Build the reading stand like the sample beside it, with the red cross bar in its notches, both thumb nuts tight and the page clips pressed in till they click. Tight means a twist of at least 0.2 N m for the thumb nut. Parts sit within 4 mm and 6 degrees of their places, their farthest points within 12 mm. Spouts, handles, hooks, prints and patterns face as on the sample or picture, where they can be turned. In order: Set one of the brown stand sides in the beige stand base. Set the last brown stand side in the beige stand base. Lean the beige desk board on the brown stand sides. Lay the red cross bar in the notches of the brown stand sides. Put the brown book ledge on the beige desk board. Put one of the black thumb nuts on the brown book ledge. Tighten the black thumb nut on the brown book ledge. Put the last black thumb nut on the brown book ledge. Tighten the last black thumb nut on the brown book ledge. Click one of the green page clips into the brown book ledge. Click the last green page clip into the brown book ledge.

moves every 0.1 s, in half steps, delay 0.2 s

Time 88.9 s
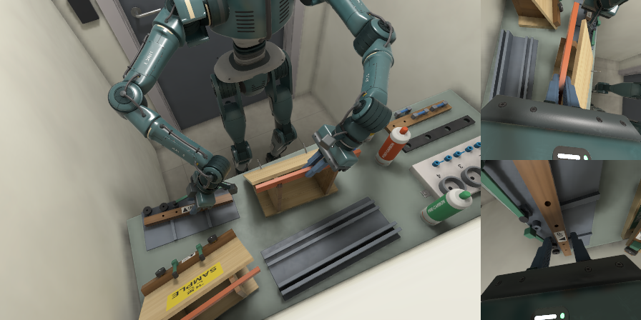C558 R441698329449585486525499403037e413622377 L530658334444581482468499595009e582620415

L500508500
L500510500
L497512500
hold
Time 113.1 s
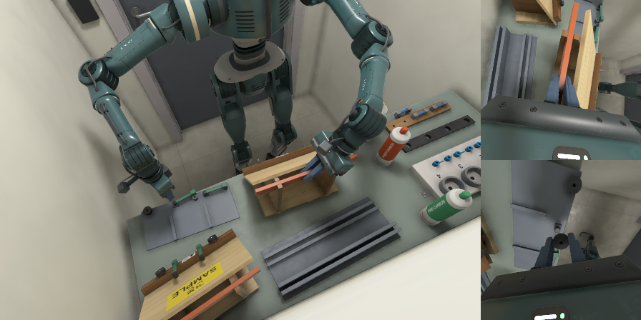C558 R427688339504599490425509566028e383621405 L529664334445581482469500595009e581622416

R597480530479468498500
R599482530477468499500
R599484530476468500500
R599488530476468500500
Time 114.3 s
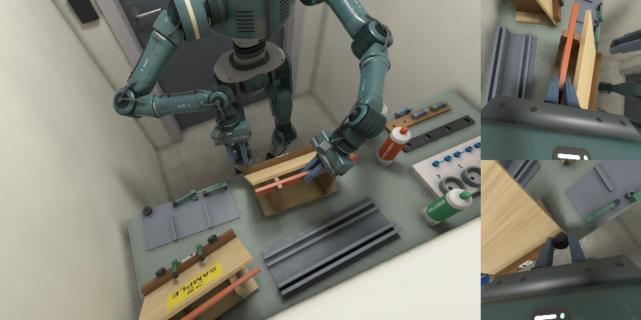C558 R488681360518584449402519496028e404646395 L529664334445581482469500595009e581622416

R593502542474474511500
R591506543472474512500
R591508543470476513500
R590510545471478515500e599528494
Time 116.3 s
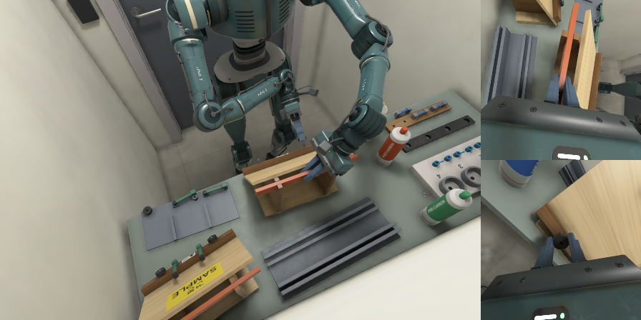C558 R538690383527558423502420440028e463647381 L529664334445581482469500595009e581622416

R500500497474438584500
R499500498472440586500
R500500500471438584500
R500498497471438584500
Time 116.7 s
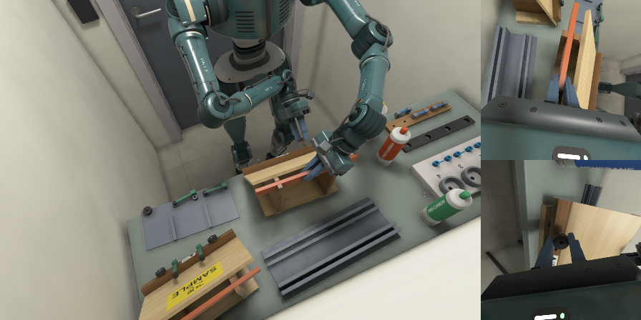C558 R538690383526558423569433473028e472634376 L529664334445581482469500595009e581622416

R500498497472440586500e550428499
R500500497472440586500
R500500497472440586500
R499500498472440586500
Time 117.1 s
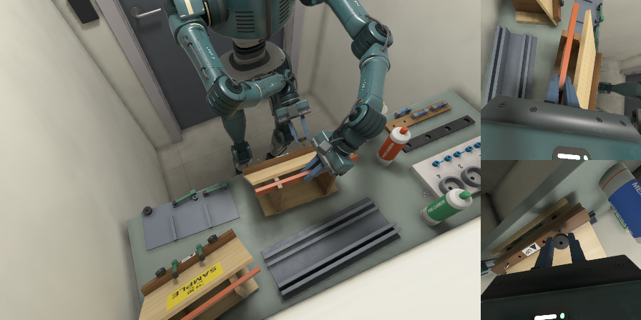C558 R538690383527558423596485522028e482619376 L529664334445581482469500595009e581622416

R500500500472438586500e535456515
R502500499474438584500e515478507
R500500500474440584500e504494502
R500500500472440586500e500500500
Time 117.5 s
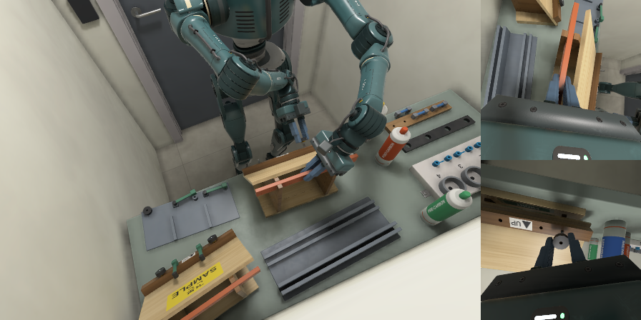C558 R538690383527558423567546558028e489610378 L529664334445581482469500595009e581622416

R500500500472438586500e500498500
R500500500472438586500e500498500
R500500500472438586500e500500500
R502500499472438586500e517482510
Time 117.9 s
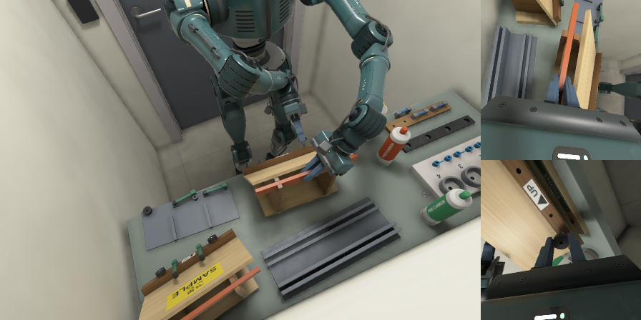C558 R538690383527558423499580560028e489610378 L529664334445581482469500595009e581622416

R500500497472440586500e521476512
R500498497475446576500e522474514
R499500498480456563500
R500500500488474535500
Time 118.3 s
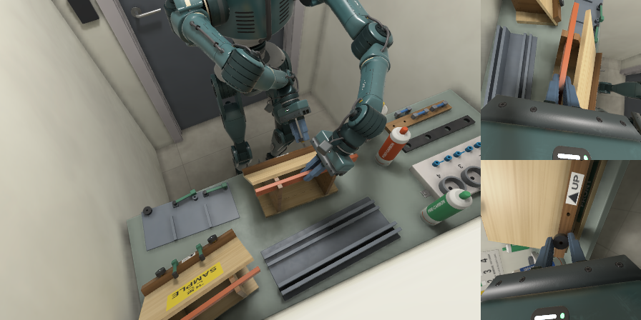C558 R538690383526558423433568529028e492606380 L529664334445581482469500595009e581623416

R500500500495490513500
hold
hold
R503506500501500502500
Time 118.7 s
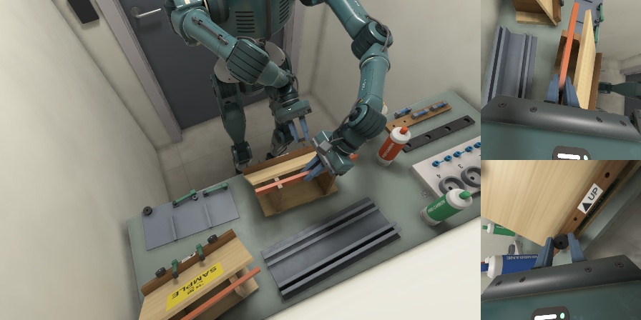C558 R538690383527558423420558516028e495603382 L529664334445581482469500595009e582622416

R503510500503500500500
R505512497503500500500
R503512490
R505510489
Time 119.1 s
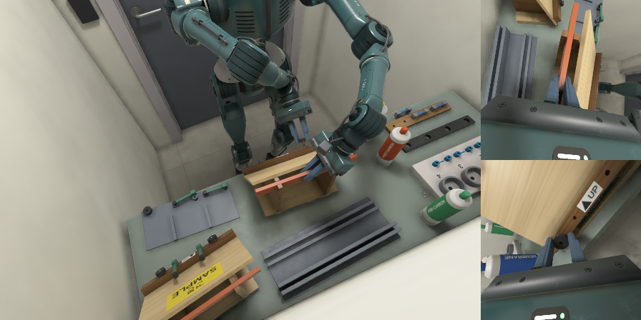C558 R538692383526559424420557517028e495604382 L529664334445581482469500595009e582622416

R503508490
hold
R500502497
hold
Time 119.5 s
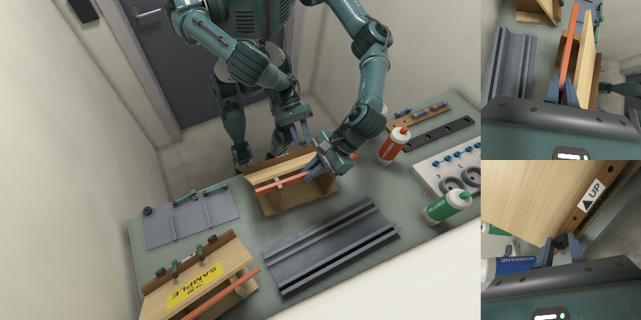C558 R539693381526559424420557517028e495605382 L529664334445581482469500595009e582622416

hold
R502504496
R503506493502504496500
R501504494508518477500
R502504496517536451500
R502504496524552430500
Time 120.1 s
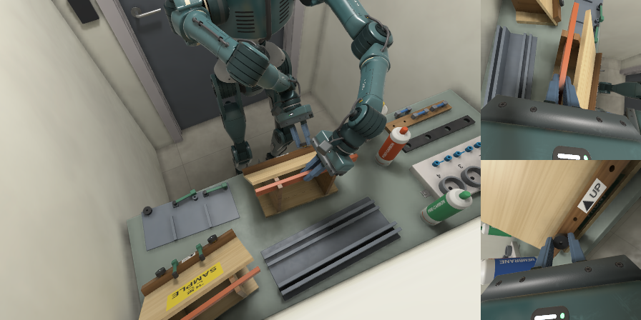C558 R539694380526559424422559519028e494606381 L529664334445581482469500595009e581622416

R502504496527562417500
R502504496531564412500e443568479
R502504496530566411500
R502504496530566411500
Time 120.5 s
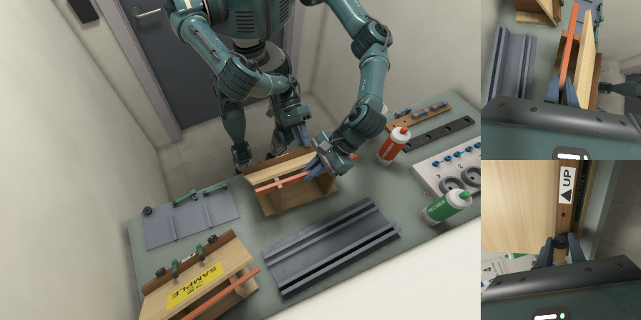C558 R539694380526559424472580553028e484617376 L529664334445581482469500595009e581622416

R502504496530566411500
R502504496530566411500
R502504496530566411500
R503504498530566411500
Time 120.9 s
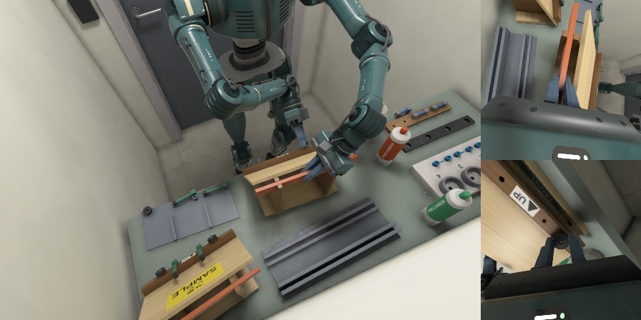C558 R539694380526559424540566564028e476627375 L529664334445581482469500595009e581622416

R503504498530566411500
R502502499530566411500
R500502497533566411500
R500502497533568411500
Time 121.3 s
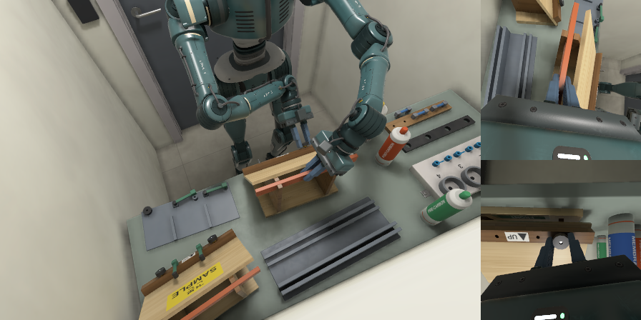C558 R539694379526559423594503534028e465645380 L529664334445581482469500595009e581622416

R500502497530568411500
R500502497528568412500
R500502497530566413500
R500502497531568412500e478550549
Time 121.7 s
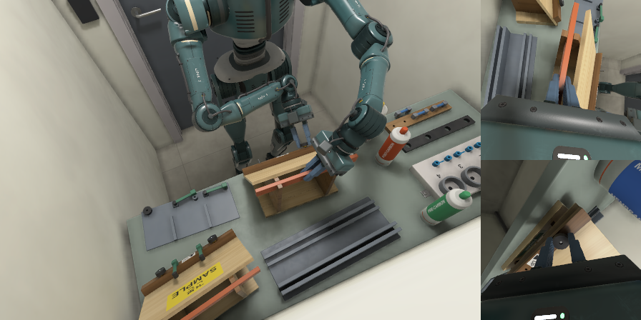C558 R539693379526559424580442483028e457658388 L529664334445581482469500595009e581622416

R500502497531568412500
R500502497531568412500
R499502498532568414500
R499502498532568414500e492538562
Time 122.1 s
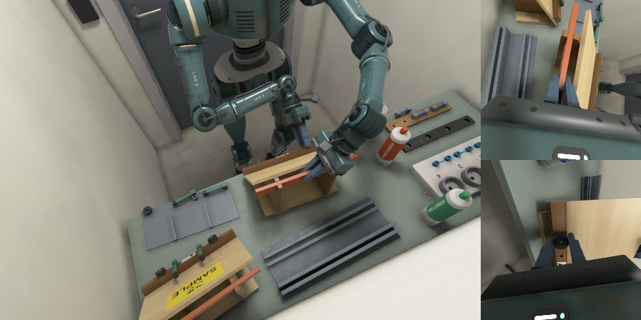C558 R539693379527558423515419444028e453668399 L529664334445581482469500595009e581622416

R499502498532566414500
R499502498532566414500
R499504498532566414500
R500504500532566414500e504526568
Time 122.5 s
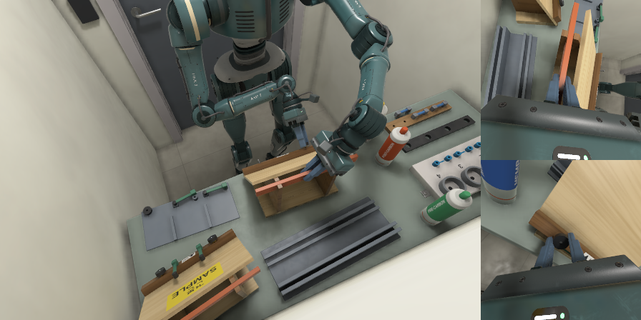C558 R539693378526558423441447440028e451676413 L529664334445581482469500595009e581622416

R500502500532566414500
R500502500532566414500e509516565
R500504500531566412500e504508541
R500504500531566412500e500502514
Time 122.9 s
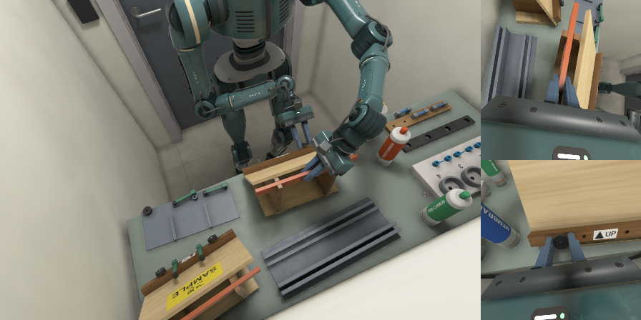C558 R538693378526559423404508474028e452681428 L529664334445581482469500595009e581622416

R500504500531566415500e501502504
R500504500528558424500e500500497
R500504500522548438500e501498494
R500504500515530465500
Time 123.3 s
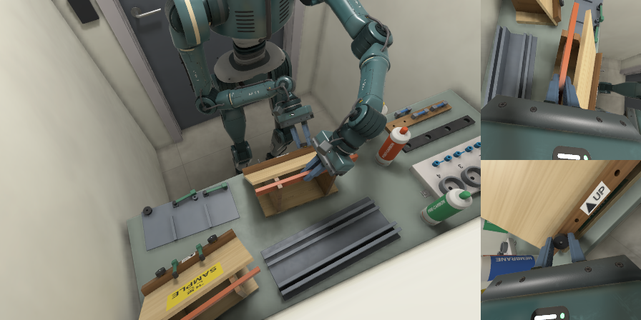C558 R538694378527559424427564524028e452681430 L529664334445581482469500595009e581622416

R500504500506512488500
Re503500493
hold
hold
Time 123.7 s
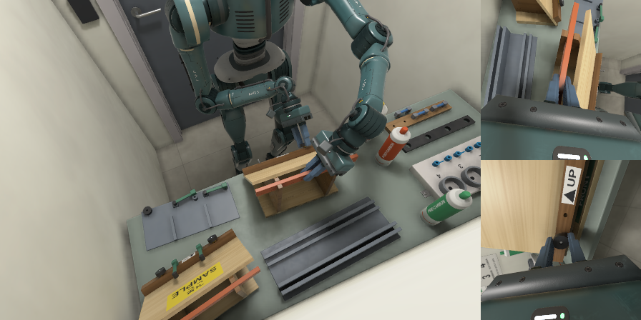C558 R538694378527558423449576540028e452681429 L529664334445581482469500595009e581622416

R500504500502500503510
R500504500502500503507
hold
hold
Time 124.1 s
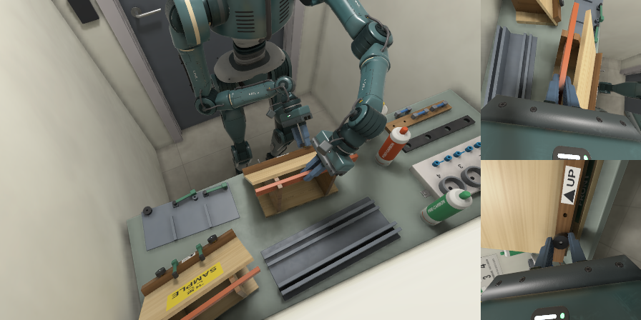C558 R538694378526559424449575541037e452681429 L529664334445581482469500595009e581622416

R500498500498496504500
R500498500493482525500
R500498500484464548500
R500498500478446569500e494482439
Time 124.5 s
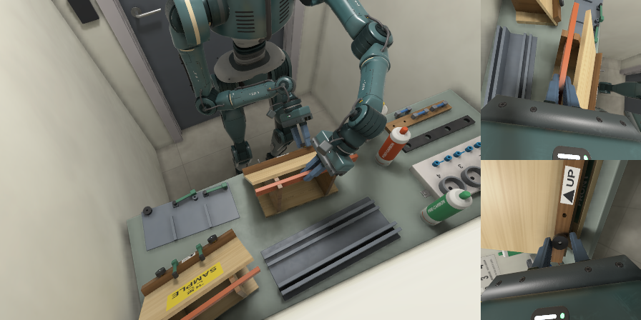C558 R538694378526559424445574539035e452681427 L529664334445581482469500595009e581622416

R500498500473438580500
R500498500472434586500e499472425
R502500499472434588500
R502500499472434588500
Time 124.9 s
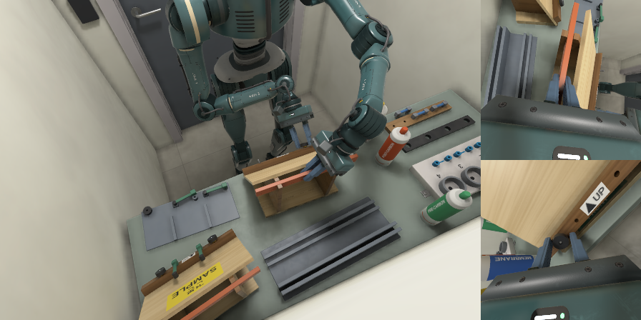C558 R538693378526559424408540499035e451676414 L529664334445581482469500595009e581622416

R500502500473434587500e509462433
R500500500473434587500
R502500499470434587500
R503502500472432588500e519454443
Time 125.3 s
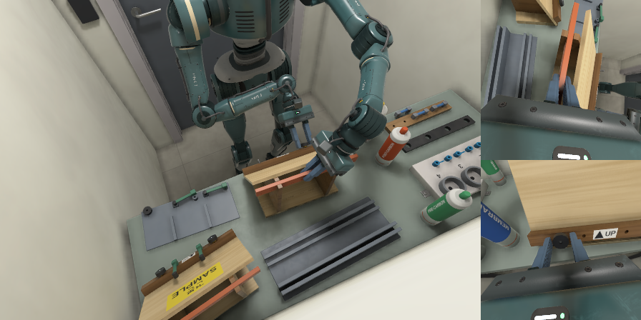C558 R539693378526559424415476452035e453669400 L529664334445581482469500595009e581622416

R500502500473434587500
R500500500473434587500
R501500502473434587500e527444452
R503500500470434587500
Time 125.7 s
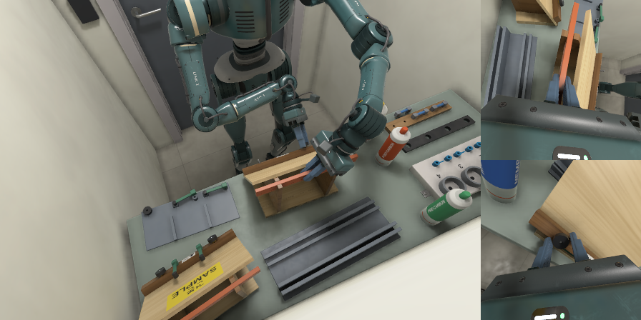C558 R539693379526559424476427435035e457659389 L529664334445581482469500595009e581622416

R500502500470434587500
R500502500472434588500
R500500500473436587500e539434468
R500500500473436587500
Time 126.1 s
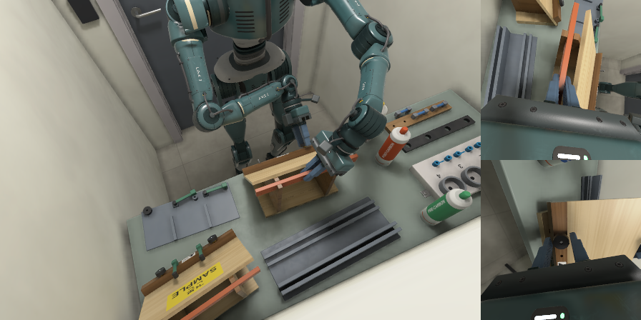C558 R539694379526559424552425460035e463647381 L529664334445581482469500595009e581622416

R500502500472434588500
R500502500472434588500
R500500500472434586500
R499500498473436587500
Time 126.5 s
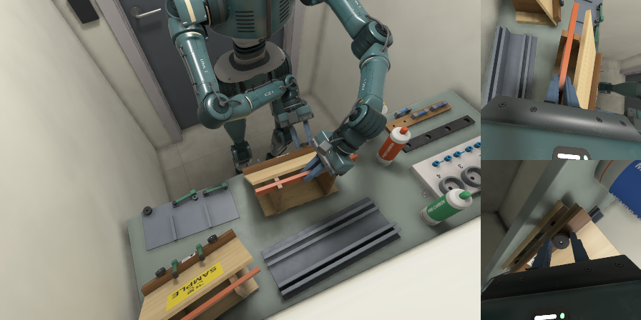C558 R539694380526559424595470509035e472633376 L529664334445581482469500595009e581622416

R497500500472436588500e556428503
R499500498472436588500
R500500500472434588500e547438511
R500500500473434587500e529462509
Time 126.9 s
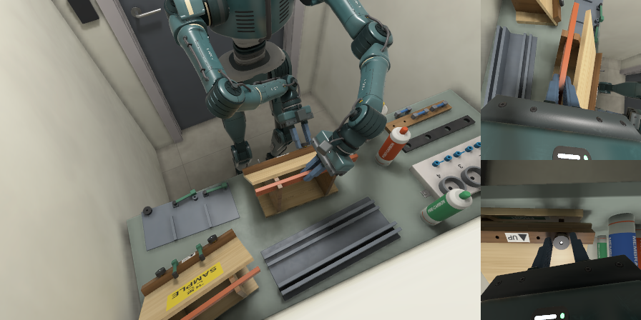C558 R539694380526559424578534553035e483619376 L529664334445581482469500595009e581622416

R498500501473436587500e510486503
R498500501472436588500e503496500
R500500500472436586500e508494504
R502500499475442576500e519478509
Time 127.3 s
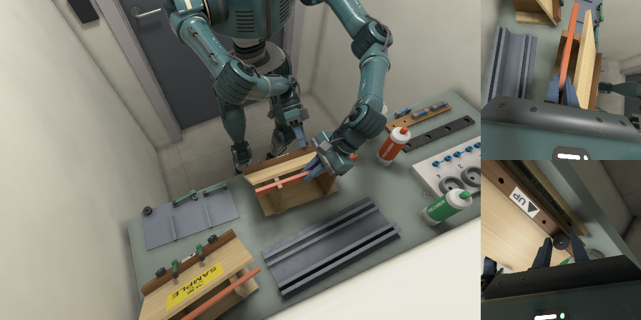C558 R539694380526559424522573565035e487614377 L529664334445581482469500595009e581622416

R502500499479452564500e511486505
R500500500489472540500
R500500500496490515500
hold
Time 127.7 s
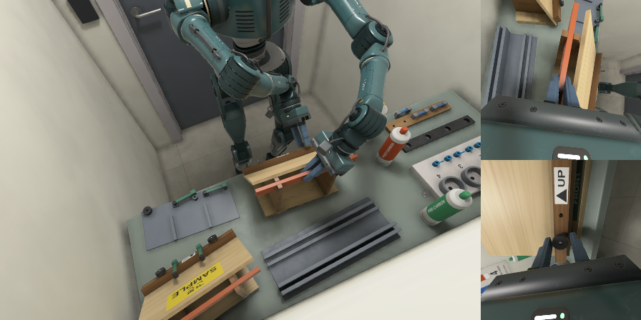C558 R539694380526559424451576542035e489611378 L529664334445581482469500595009e581622416

R500500500500500500465
hold
hold
hold
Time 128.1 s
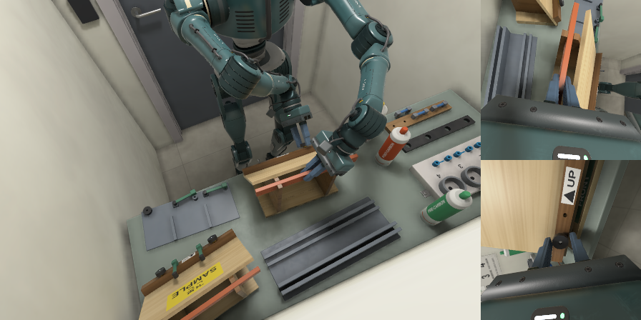C558 R539694380526559424448575541029e489611379 L529664334445581482469500595009e581622416

R498504501502504496500
R498504501508518477500e481522491
R498504501517536454500
R498504501523550432500
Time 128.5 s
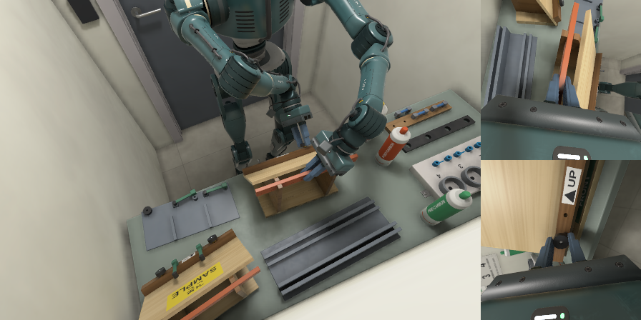C558 R539694380526559424451576542028e488612378 L529664334445581482469500595009e581622416

R498504501527558420500
R498504501529564416500
R500504500531564415500
R501504502531564415500
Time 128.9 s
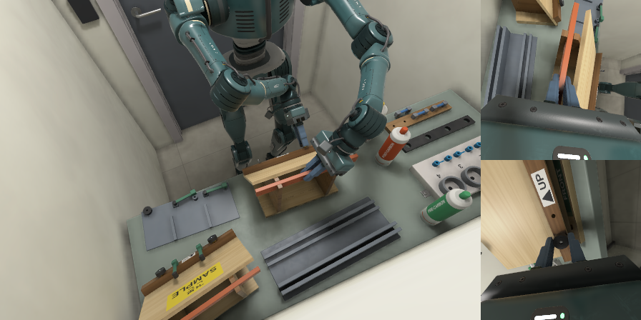C558 R539694380526559424509577563028e479624375 L529664334445581482469500595009e581622416

R501504502531564415500
R501504502531564415500
R501502502531564415500
R501502502531564415500
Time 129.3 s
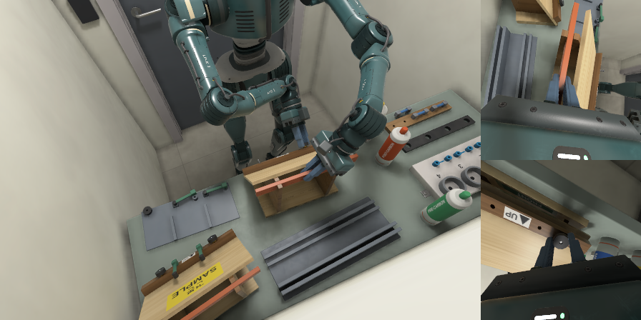C558 R539693380526559423575538555028e469637377 L529664334445581482469500595009e581622416

R501502502531564415500
R501502502530564413500
R503502500530564413500
R502502499531564415500
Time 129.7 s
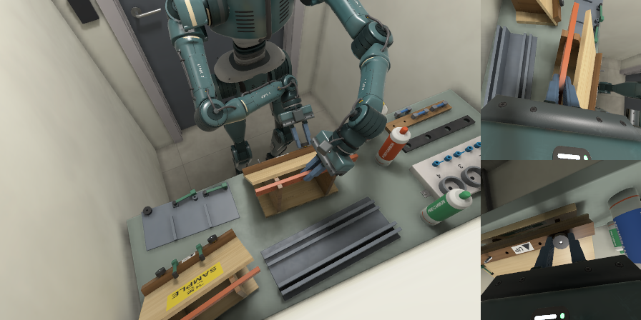C558 R539693379526559423596477515028e461651383 L529664334445581482469500595009e581622416

R502502499531564415500
R502500499531564415500
R502500499529564416500e480546548
R500500500529564416500
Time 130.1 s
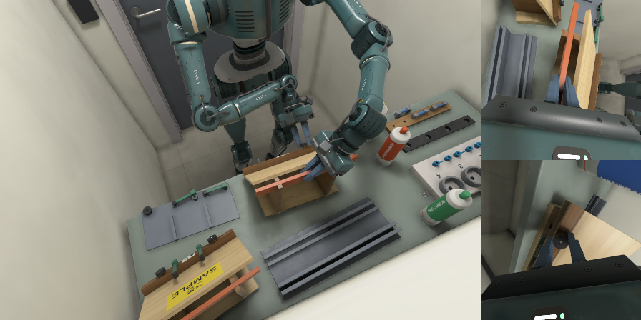C558 R539693379526559424561429466028e455662392 L529664334445581482469500595009e581622416

R500500500529564416500
R500500500529564416500
R499500498532564417500e492536559
R499500498532564417500
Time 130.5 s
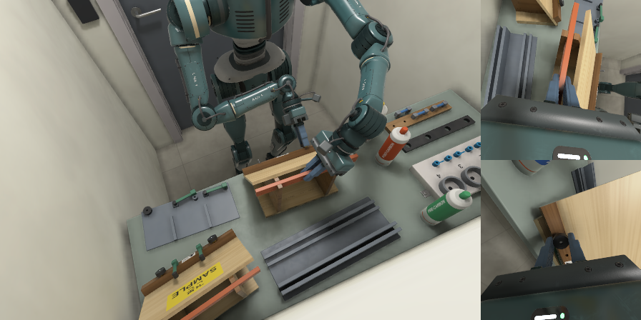C558 R539693379526558423490422438028e452671404 L529664334445581482469500595009e581622416

R499502498532564417500
R500502500530564418500e502528565
R500502500530564418500
R500500500530562418500
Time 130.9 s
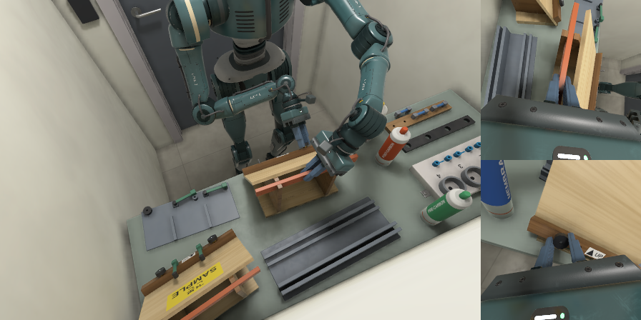C558 R539693378526558423425462446028e451678417 L529664334445581482469500595009e581622416

R500502500529562416500e506516564
R499502498529564416500e504508537
R499502498529564416500e500502510
R499502498530564418500e500500503
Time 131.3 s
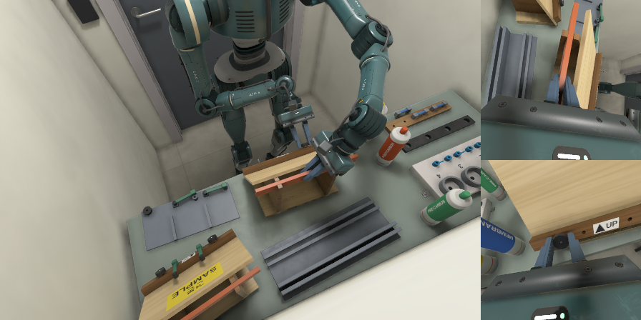C558 R538693378526559423404524486028e452681429 L529664334445581482469500595009e581622416

R497502500529564419500e500500500
R498502501526558428500e502500499
R497502500522548441500e503500500
R499502498515530465500
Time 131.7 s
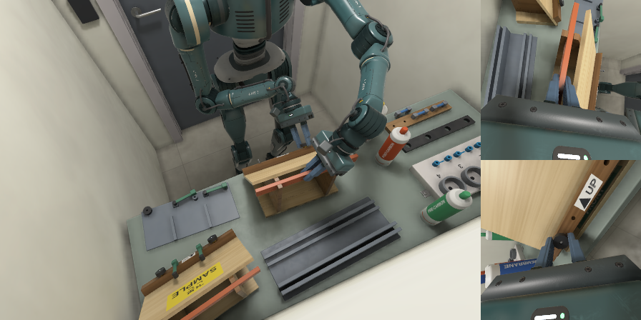C558 R538694378527559424438571533028e452681429 L529664334445581482469500595009e581622416

hold
hold
hold
R499502498502502503510
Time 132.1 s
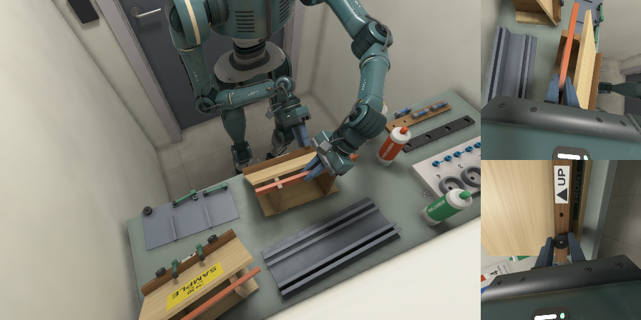C558 R538694378527558423461579547028e452681430 L529664334445581482469500595009e581622416

R499502498502502503507
hold
R501500502
R501500502496490512500
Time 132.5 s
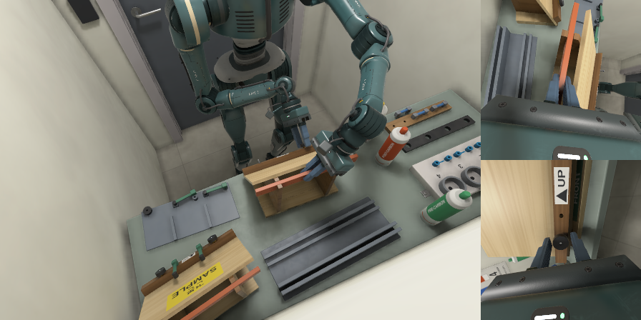C558 R538694378526559424461579548035e452681430 L529664334445581482469500595009e581622416

R501500502490472534500
R502500499481456557500e492488447
R502500499476444573500
R500500497473438580500e496478427
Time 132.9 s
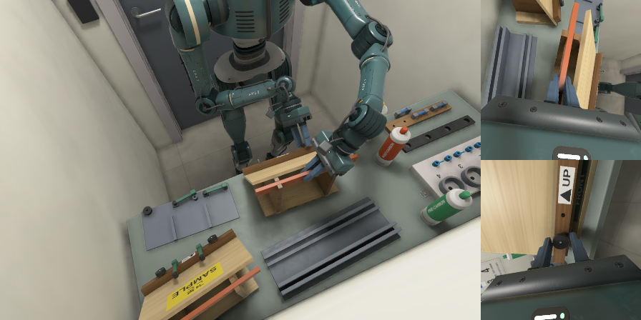C558 R538694378526560424443573538035e452680425 L529664334445581482469500595009e581622416

R500500500473436583500
R500500500473436583500e502470430
R503500500474438584500
R502500499474438584500
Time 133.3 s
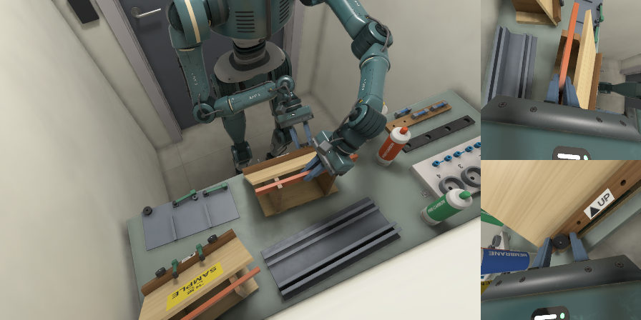C558 R539694378526559424405531491035e451675410 L529664334445581482469500595009e581622416

R500500500474436584500e511460439
R500500500473436583500
R502500499473436583500
R501502502474438584500e519452447
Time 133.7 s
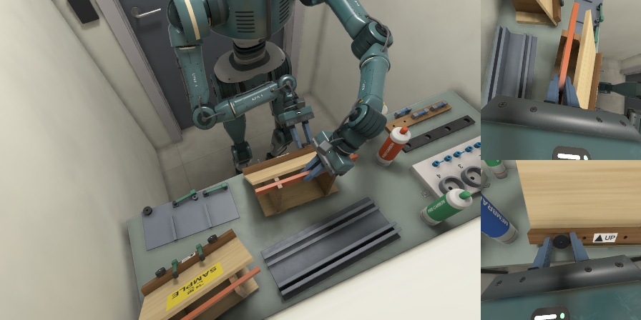C558 R539693378526559424420469449035e453667398 L529664334445581482469500595009e581622416

R500500500474438584500
R502500499473436583500
R500502500474436584500
R501502502474438584500e532444458
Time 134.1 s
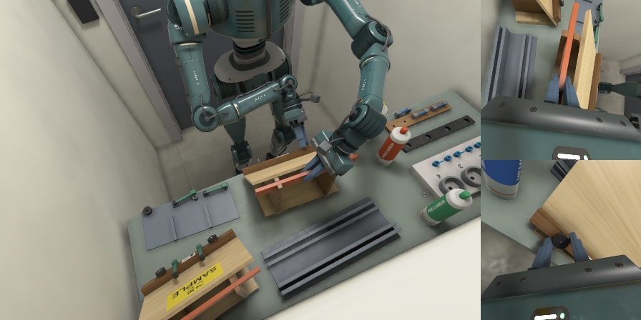C558 R539693379526559424481426436035e458657387 L529664334445581482469500595009e581622416

R501502502473438583500
R500500500473438583500
R500500500474438584500
R500500500474438584500e539436475
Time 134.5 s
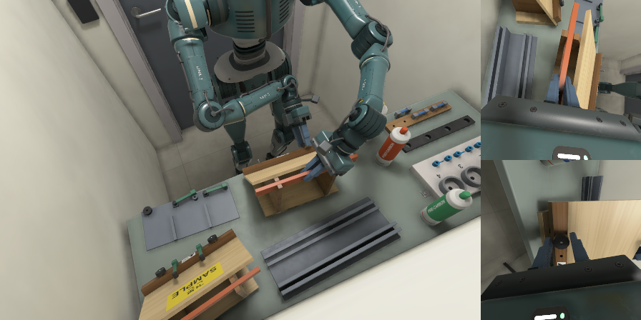C558 R539694379526559423553425460035e464645380 L529664334445581482469500595009e581622416

R500502500474438584500
R499502498474438584500
R499500498474438584500
R500500500473436583500
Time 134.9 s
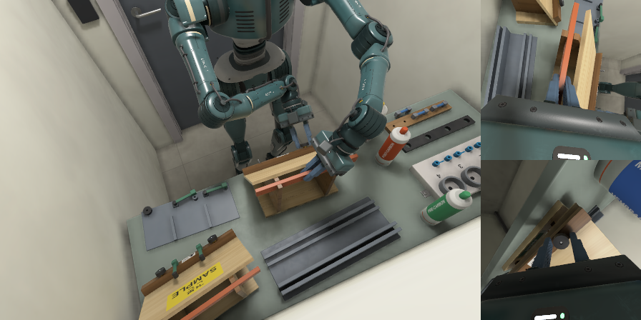C558 R539694380526559424595468507035e473632376 L529664334445581482469500595009e581622416

R500500500474436584500e550430502
R500500500474438584500
R499500498473440583500e545446512
R498500501474438584500e522472507
